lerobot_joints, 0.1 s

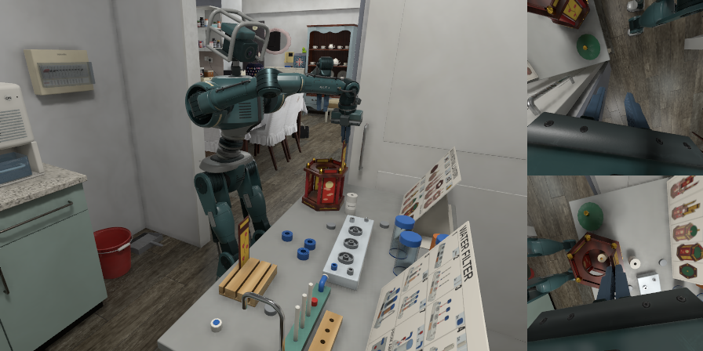R joints 110 -5 -112 54 129 -76 131, 527 86 1117, -4 20 -98, 98 18 0, 4. L joints 133 84 -101 128 -66 111 -62, 290 340 1183, 0 0 -100, -94 34 0, 36. Torso joints 465. Base. Camera 982 -1076 1436, -55 75 -37, 80 60 1
{"right_j1.pos": 110.3, "right_j2.pos": -4.6, "right_j3.pos": -111.6, "right_j4.pos": 54.0, "right_j5.pos": 129.0, "right_j6.pos": -76.4, "right_j7.pos": 131.0, "right_grip.pos": 4, "left_j1.pos": 133.0, "left_j2.pos": 83.6, "left_j3.pos": -101.3, "left_j4.pos": 127.9, "left_j5.pos": -66.0, "left_j6.pos": 111.3, "left_j7.pos": -61.6, "left_grip.pos": 32, "t1.pos": 465.1, "forward.pos": 0.0, "left.pos": 0.0, "turn_left.pos": 0.0}

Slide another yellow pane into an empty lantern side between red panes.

{"right_j1.pos": 106.2, "right_j2.pos": -4.3, "right_j3.pos": -113.8, "right_j4.pos": 56.2, "right_j5.pos": 126.9, "right_j6.pos": -71.3, "right_j7.pos": 131.5, "right_grip.pos": 0, "left_j1.pos": 133.0, "left_j2.pos": 83.6, "left_j3.pos": -101.3, "left_j4.pos": 127.9, "left_j5.pos": -66.0, "left_j6.pos": 111.3, "left_j7.pos": -61.6, "left_grip.pos": 33, "t1.pos": 465.1, "forward.pos": 0.1, "left.pos": -0.2, "turn_left.pos": 0.0}
